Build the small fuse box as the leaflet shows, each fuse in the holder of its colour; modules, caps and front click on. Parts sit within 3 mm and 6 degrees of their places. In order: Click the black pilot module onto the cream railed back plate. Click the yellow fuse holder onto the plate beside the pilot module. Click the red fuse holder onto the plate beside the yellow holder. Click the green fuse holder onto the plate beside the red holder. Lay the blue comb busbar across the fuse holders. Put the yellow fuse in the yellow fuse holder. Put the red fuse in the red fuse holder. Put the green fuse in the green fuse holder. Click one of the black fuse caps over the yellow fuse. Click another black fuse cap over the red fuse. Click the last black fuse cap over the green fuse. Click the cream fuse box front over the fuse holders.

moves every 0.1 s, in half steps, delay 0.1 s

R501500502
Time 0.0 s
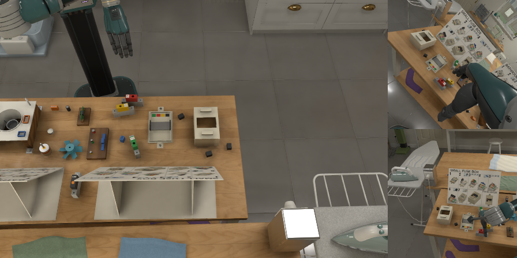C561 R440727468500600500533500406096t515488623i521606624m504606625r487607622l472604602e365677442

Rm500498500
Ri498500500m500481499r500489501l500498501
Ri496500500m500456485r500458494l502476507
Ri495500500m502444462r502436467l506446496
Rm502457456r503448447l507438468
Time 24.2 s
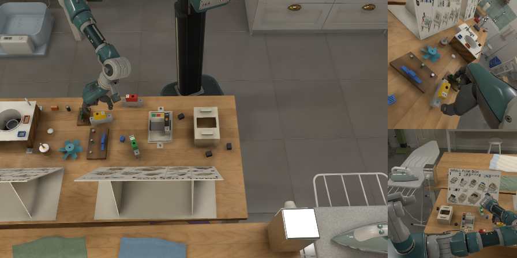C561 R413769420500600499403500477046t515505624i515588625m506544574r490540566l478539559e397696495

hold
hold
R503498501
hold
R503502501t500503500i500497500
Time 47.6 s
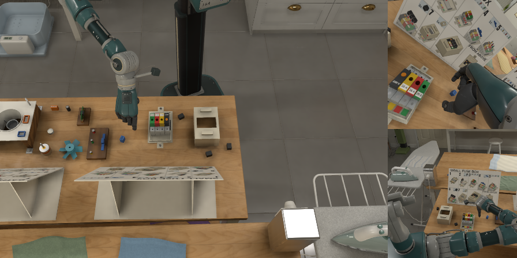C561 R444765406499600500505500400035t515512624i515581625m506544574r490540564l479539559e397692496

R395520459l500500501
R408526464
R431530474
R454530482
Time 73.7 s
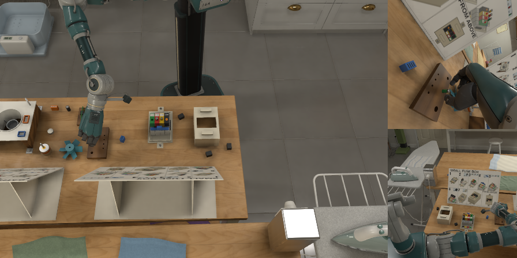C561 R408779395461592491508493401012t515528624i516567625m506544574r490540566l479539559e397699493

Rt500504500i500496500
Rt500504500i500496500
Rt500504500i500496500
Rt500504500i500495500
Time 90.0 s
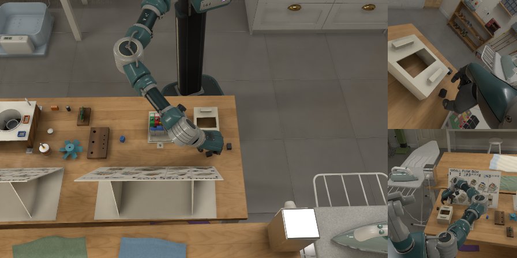C561 R519778386500600500596500529030t515516624i515577625m506544574r490541566l478539560e451716441

R503516501498498501500
hold
hold
hold
R500510504t500505500i500496500
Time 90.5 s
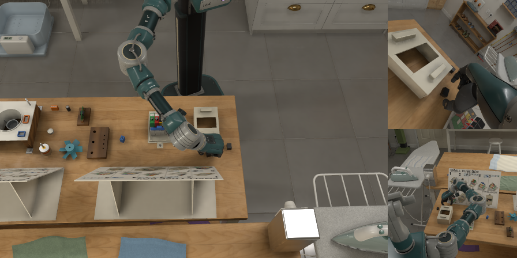C561 R519781386500600500595500530030t515516624i515577625m506544574r490541566l478539560e452717441

R500522504499500498500
R500524504i500496500
R502516504t500504500i500496500
R502510504t500504500
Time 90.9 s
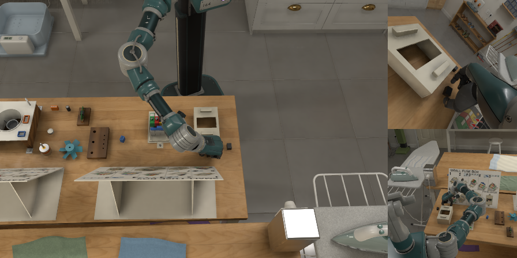C561 R519785386501600499595500530023t515521624i516573625m506544574r490541566l478539560e452720441

R501506502i500496500
Rt500504500i500496500
Rt500504500
Rt500504500i500496500
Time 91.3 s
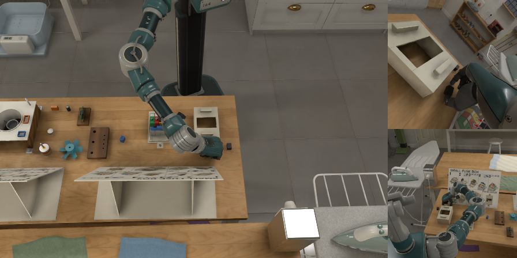C561 R519786386501600499595500530016t515525624i516569625m506544574r490541566l478539560e452720441

Rt499504500i499496500
Rt499504500
R502496504t500504500i500496500
R502484504t500504500i500496500
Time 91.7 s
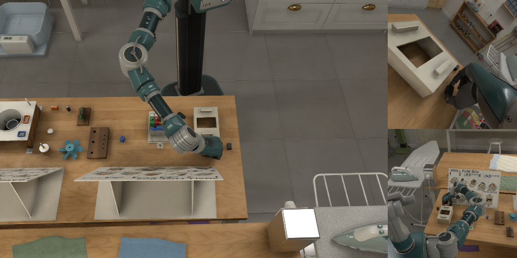C561 R519786386501600499595500530010t515530624i515566625m506544574r490541566l478539560e452720441

R498468505500502500500t500504500i500495500
R490442508500512500500t500504499i500496499l501500499e472468505
R478422515500524500500t501509497i501491497m500500497r500500497l501501498
R457414526498544501500t502514495i503487495l501500497
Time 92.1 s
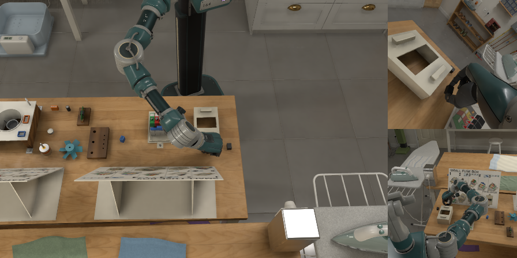C561 R516775387500600499598500521008t515531624i515564625m506544573r490541565l479539559e445714443

R440418538501562502500i502487496m500500497r500500497
R433434542501570502500t501515496i502487496m500500497r500500497l501500497
R435452542502572499500t501514496m500500497r500500497
R435466542501574497500m500500497l500500498
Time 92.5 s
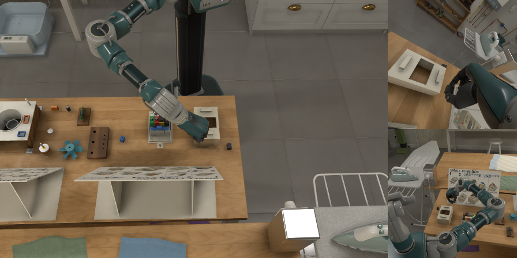C561 R504762393499600499598500479007t515532624i516563625m506544570r490541562l479539556e427707453

R435474542500574500500i502486496m500500497r500500497l500500498
R433482542500574500500
R432490541502574499500m500500497r500501497l500501498
R432496541502574499500
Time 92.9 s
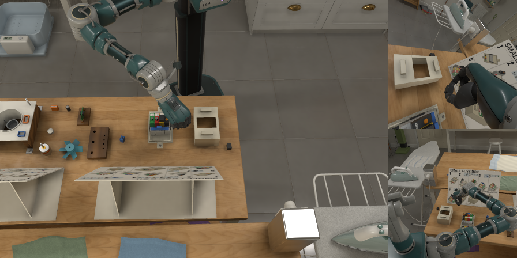C561 R487756403500600499568499427007t515532624i516563625m506544566r490541558l479539553e407706473

R436500539501574502500m500500497l500501498
R439508536501570502500m500501498r499501499
R446514533500562500500
R457520526500548500500
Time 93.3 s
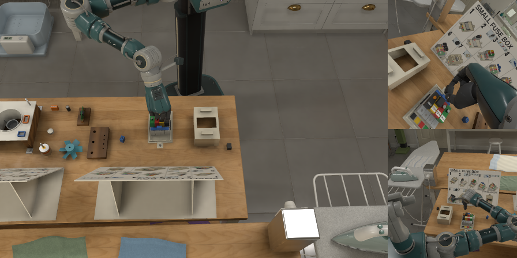C561 R475757409500600499529499404007t515532624i516563625m506545563r490542557l479540551e402707481

R468524522501536502500r500501499l500501499
R479524513501522502500
R492518507501510502500
R498510505501504502500
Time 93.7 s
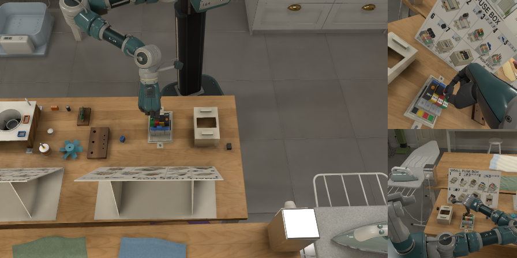C561 R469763413500600499505499400007t515532624i516563625m506545563r490543556l478541551e399707486

hold
hold
hold
R502500504499502498500
R500502506499506498500
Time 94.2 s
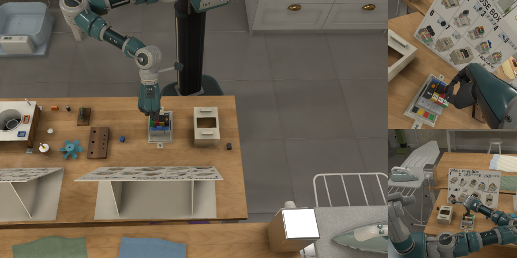C561 R468763413499600500505500400007t515532624i516563625m506545563r490543556l478541551e400707485

R500506506
R502508504
R501512502
R502516504
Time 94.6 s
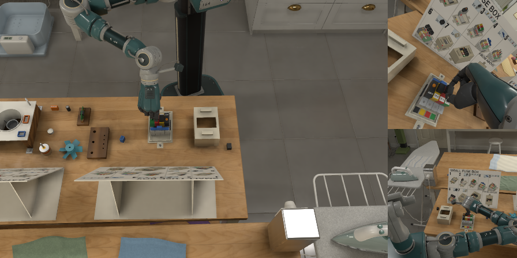C561 R468765413500600499502499400007t515532624i516563625m506545563r490543556l478541551e400707485

R502518504
R502518504
R501516502
R501516502
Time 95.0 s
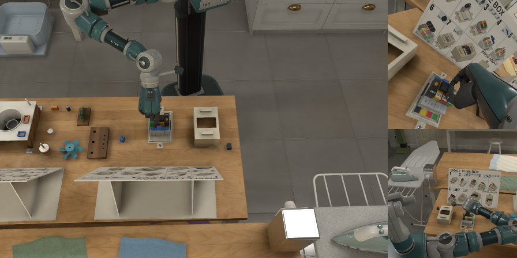C561 R468769414500600499502499400007t515532624i516563625m506545563r490543556l478541551e400707485

R501518502500500500500
R501518502
R501518502
Rt503514496i502487496
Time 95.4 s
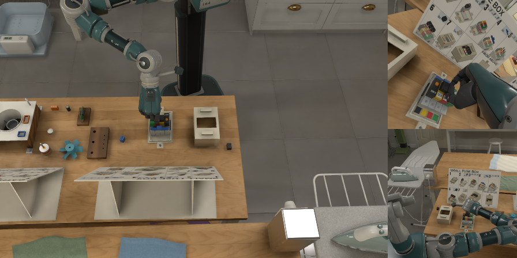C561 R468769414500600498502498400007t514531624i515563625m506545563r490543556l478541551e400707485

R501512502
R499506503
R501502502
R501500502
hold
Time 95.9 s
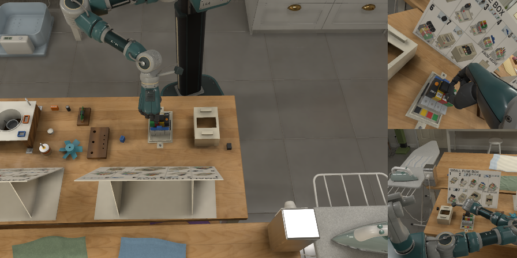C561 R468769414500600499502499400008t515531624i516563625m506545563r490543556l478541551e400708485

hold
Rt501511497i502490497
Rt500504499i500497499
Rt500499500i500501500
Rt500499500i500501500
Rt500498500i500502500
Rt500498500i500502500
Rt501494500i500506500m500500502r500499501l500499501
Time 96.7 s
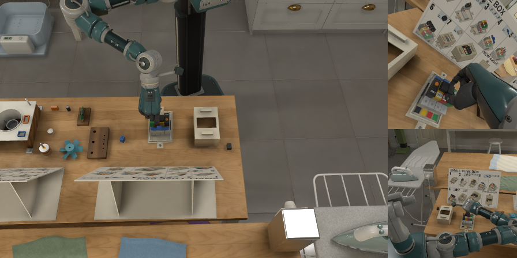C561 R468769413500600499502499400011t515529624i516565625m506545563r490543556l478541551e400708485

Rt501488500i500511500m500499505r500497503l500499503
Rt500489500i499510500m500498508r500498506l501498506
Rm500499508r500499504
Ri500503500r500500503
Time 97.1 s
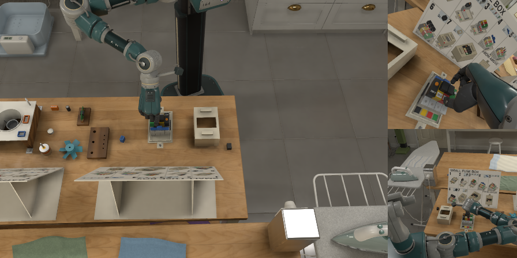C561 R468769413500600499502499400027t515518624i515575625m506543569r490540560l478540555e400708485

Rt500499500m500500503r500500502l500500502
Rm500500502r500500502l500500502
Rr500500502
Rr500500502l500500502
Rr500500502
R502496504r500500502
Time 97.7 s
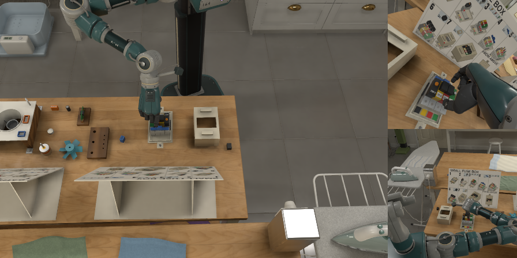C561 R468769413500600499502499400029t515516624i515577625m506543574r490540564l478539559e400708485

R502480504
R505460502
R524444497500500504500
R551440488501498508500
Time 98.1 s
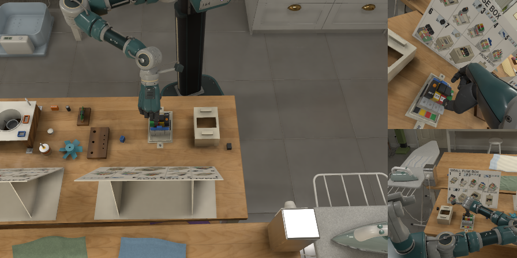C561 R470762413499600499502499400029t515516624i515577625m506543574r490540566l478539559e400707484

R588454477501496513500
R616474468500496517500
R632490464499496518500e611490370
R635502465499498518500
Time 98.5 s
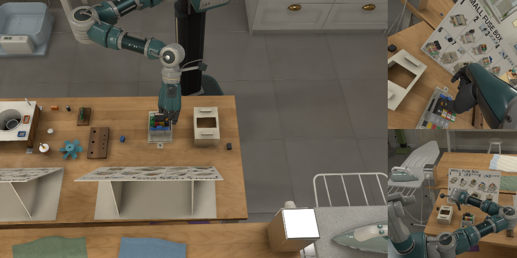C561 R489756408490600499505500400029t515516624i515577625m506543574r490540566l478539559e412706467

R631512466497498519500
R628524470499496520500
R625534468499496518500
R619548469498496516500e637508451
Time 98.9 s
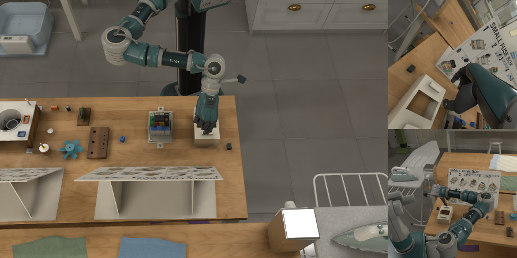C561 R520761399475597499507501400029t515516624i515577625m506543574r490540566l478539559e449707441

R602560474497496514500e621510468
R580564480497496510500
R551564488498498505500
R527556493497500503500
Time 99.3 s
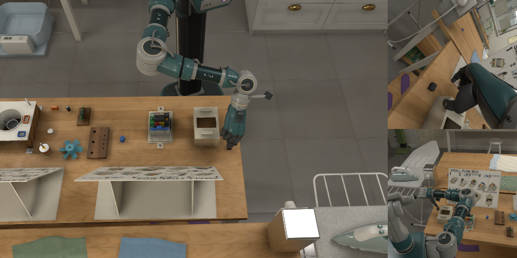C561 R537773395467594498509501400029t515516624i515577625m506543574r490540566l478539559e468709437

R510542498
R503526503
R502510504
R501502502500498500500
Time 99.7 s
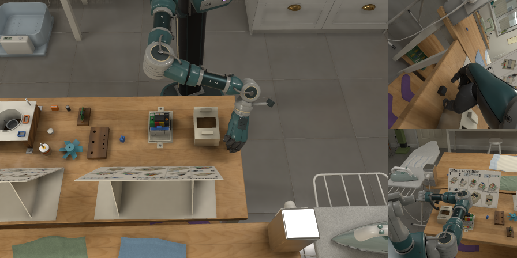C561 R539781394466594497509500400029t515516624i515577625m506543574r490540566l478539559e473714437

R501500502
hold
R502502504t500503500i500498500
R502510504t500505500i500496500
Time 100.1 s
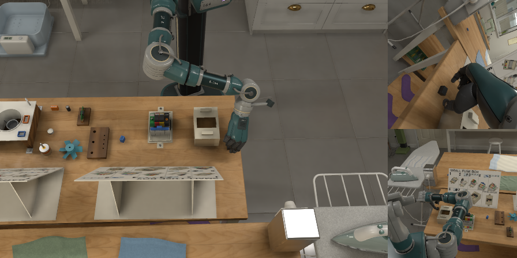C561 R539781394466594497510500400029t515516624i515577625m506543574r490540566l478539559e473715437

R501520502500502500500t500505500
R501522502t500504500i500496500
R503518501t500504500i500496500
R501510502t500504500
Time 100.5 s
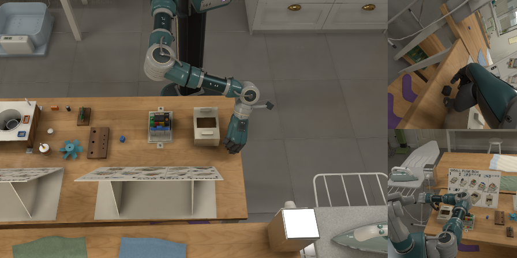C561 R539785394466594497509500400021t515522624i516572625m506543574r490540566l478539559e474717437

R501506502t500504500i500496500
Rt500504500i500496500
R502500504t500504500
Rt500504500i500496500
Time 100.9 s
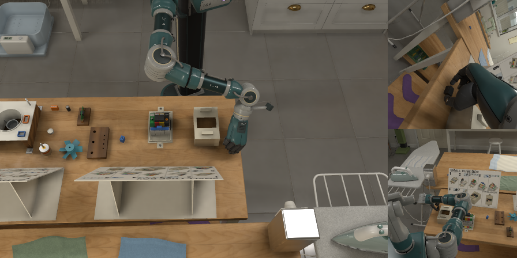C561 R539786394466594497509500400015t515526624i516568625m506543574r490540566l478539559e474718437

Rt500504500i500496500
Rt500504500
R501496502t500504500i500496500
R499484503t499500500i499500500
